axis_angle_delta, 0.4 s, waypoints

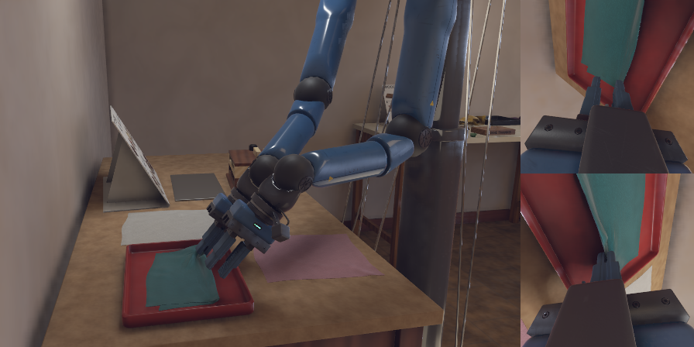R 559 135 29, 64 -4 -76, 76 -5 64, 2. L 564 314 67, 65 -4 -76, -76 5 -65, 22. Base. Camera 745 1163 460, -29 -93 -24, -96 29 1

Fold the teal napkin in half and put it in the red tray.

right position: 0.0 0.0 0.0; gripper: 0.0
left position: 2.6 -0.4 -1.7; rotation: -0.01 0.03 -1.00 0.5; gripper: 0.0
base: 0.0 0.0 0.0
